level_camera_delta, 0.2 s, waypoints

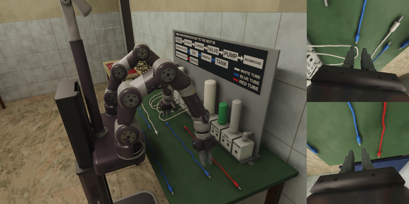R 190 673 664, 8 96 -28, 95 1 31, 23. L 30 675 1111, -10 96 27, -94 -1 -34, 22. Base. Camera 759, -4 46 89, 100 9 0

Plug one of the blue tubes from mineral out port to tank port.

R503529503500498500500 L504528498500500500500
